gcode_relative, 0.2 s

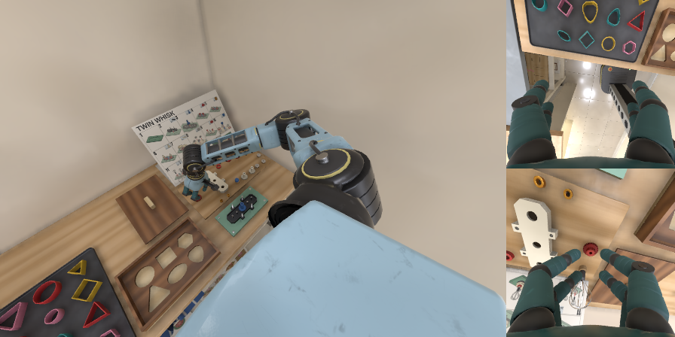R 493 -254 85, 23 4 -97, -15 99 1, 26, tips 19 -21 131, 19 21 131, -19 21 131, -19 -21 131. L 328 363 288, 0 0 -100, 0 -100 0, 112, tips 19 66 131, 19 -66 131, -19 -66 131, -19 66 131. Base. Head -56 51. Camera 96 -63 689, 35 -53 -77, -83 -56 0

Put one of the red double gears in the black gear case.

T1 G91 G1 X6.8 Y1.2 Z-11.5 A0.0 B0.2 C-5.1 S25.6
T2 G91 G1 X0.2 Y0.5 Z-0.2
